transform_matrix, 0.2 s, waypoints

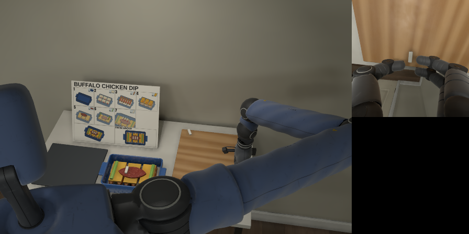R 515 -678 62, 0 -1 -100, 93 -38 0, 23, tips 0 -23 158, 15 22 160, -15 22 160. Camera -334 -163 1332, 69 -19 -70, -28 -96 -2
matrix: 0.376 0.926 0.001 0.515 0.926 -0.376 -0.006 -0.678 -0.005 0.003 -1.000 0.062; gripper: 0.023; thumb: 0.000 -0.023 0.158; index: 0.015 0.022 0.160; middle: -0.015 0.022 0.160

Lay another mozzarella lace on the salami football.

matrix: 0.380 0.925 0.001 0.515 0.925 -0.380 -0.001 -0.678 -0.001 0.001 -1.000 0.052
